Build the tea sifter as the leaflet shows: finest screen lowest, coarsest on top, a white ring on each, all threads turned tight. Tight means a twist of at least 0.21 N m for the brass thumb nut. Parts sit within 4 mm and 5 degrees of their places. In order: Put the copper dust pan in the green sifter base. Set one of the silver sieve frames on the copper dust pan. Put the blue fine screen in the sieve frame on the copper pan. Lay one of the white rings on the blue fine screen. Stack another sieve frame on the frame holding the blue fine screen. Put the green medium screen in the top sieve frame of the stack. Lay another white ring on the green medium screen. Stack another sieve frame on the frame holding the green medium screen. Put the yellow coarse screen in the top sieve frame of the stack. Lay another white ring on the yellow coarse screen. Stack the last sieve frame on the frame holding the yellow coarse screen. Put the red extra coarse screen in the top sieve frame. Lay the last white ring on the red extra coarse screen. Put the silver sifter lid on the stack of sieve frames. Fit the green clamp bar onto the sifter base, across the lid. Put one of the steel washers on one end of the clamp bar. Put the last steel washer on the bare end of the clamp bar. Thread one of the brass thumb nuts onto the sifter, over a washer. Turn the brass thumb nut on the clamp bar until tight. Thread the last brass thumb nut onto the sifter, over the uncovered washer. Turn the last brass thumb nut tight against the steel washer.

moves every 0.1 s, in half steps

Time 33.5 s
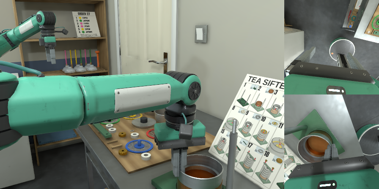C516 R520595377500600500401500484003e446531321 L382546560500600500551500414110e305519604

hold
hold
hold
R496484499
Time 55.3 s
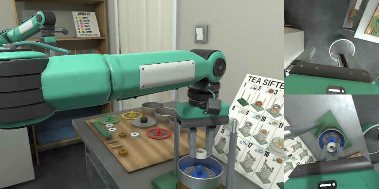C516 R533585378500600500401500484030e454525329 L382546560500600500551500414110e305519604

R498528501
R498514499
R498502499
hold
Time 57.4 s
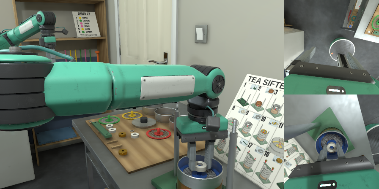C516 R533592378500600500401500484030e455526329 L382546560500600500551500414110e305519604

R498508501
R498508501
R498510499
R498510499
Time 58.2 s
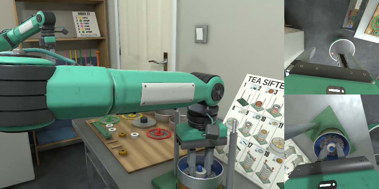C516 R533596379500600500401500484030e455527329 L382546560500600500551500414110e305519604

hold
hold
R498498499500500500512
hold
hold
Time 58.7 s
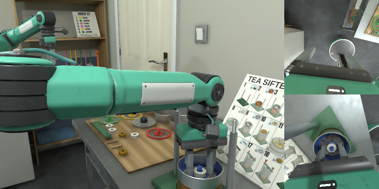C516 R533596378500600500401500484042e455527329 L382546560500600500551500414110e305519604

hold
R498492499
R498474499
R496448501
R496420501
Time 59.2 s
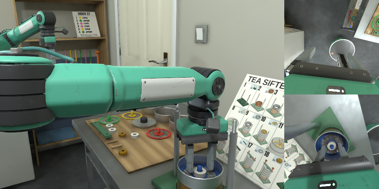C516 R533591378500600500401500484042e455527329 L382546560500600500551500414110e305519604

R496400499
R496390499e504474507
R498388501e502466509
R498388501
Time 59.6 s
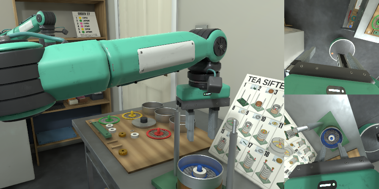C516 R533569379500600500401500484042e454522329 L382546560500600500551500414110e305519604

R496390505
R494402527
R492418554500500500484
R492448583
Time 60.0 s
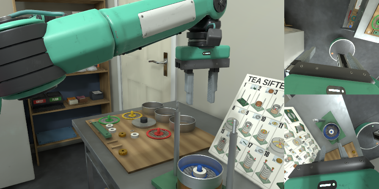C516 R532549384500600500401500484042e457515334 L382546560500600500551500414110e305519604

R493478602500502500500
R492500610e533470556
R490510610e531472557
R489520605
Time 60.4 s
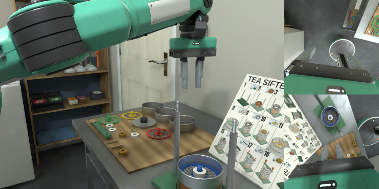C516 R532547407500600500401500485026e464509345 L382546560500600500551500414110e305519604

R491530602
R494540598
R492550596
R492554591
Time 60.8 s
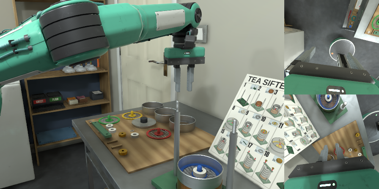C516 R530556428500600500401500485026e470508357 L382546560500600500551500414110e305519604

R492554591
R493556594500502500500e528504573
R493554592
R492554591
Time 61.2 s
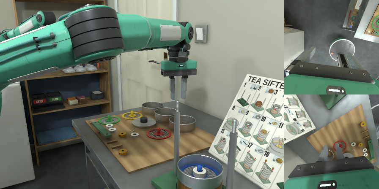C516 R529568448500600499401500486026e476509372 L382546560500600500551500414110e305519604

R492554591
R493554592
R493554592
R492554591
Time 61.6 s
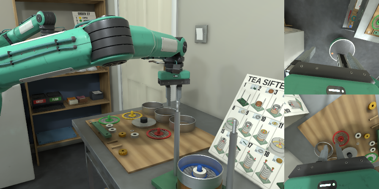C516 R528580468500600499401500486026e481514389 L381546560500600500551500414110e305519604

R492552583
R494552563
R496550543502502499500
R498540520
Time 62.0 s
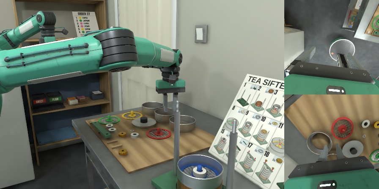C516 R527592482500600499401500486026e482520402 L381546560500600500551500414110e305519604

R498528506
R498514499
hold
hold
hold
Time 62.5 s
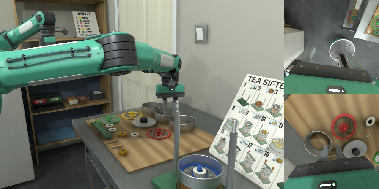C516 R527596484500600500401500486026e482522404 L381546560500600500551500414110e305519604

hold
hold
R499498496
hold
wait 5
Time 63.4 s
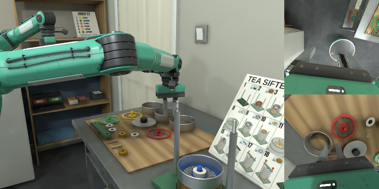C516 R527596483500600500401500486026e482522403 L381546560500600500551500414110e305519604

R499514496
R498530493e502514507
R498534493e502512509
R499530496
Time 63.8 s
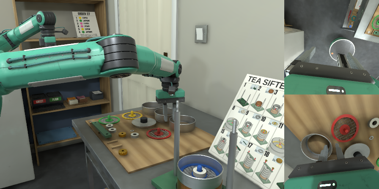C516 R527602482500600500401500486026e483523404 L381546560500600500551500414110e305519604

R499524498
R499520498
R499510498
hold
